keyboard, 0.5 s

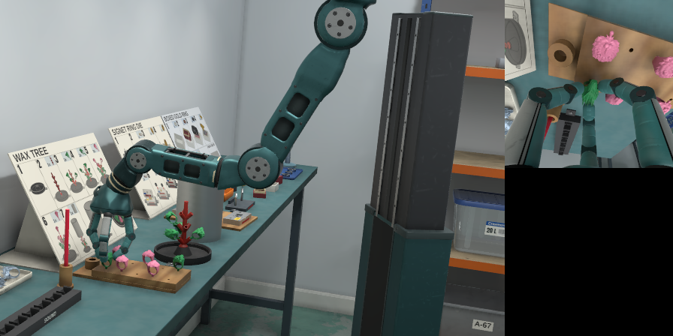R -292 511 1519, -4 99 -16, 87 -4 -49, 27, tips 0 -17 153, 20 12 152, -22 13 153. Base. Camera 570, 2 19 98, 100 -8 0

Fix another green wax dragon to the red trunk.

> d15 r42 w15 i6 e5 j1 x15
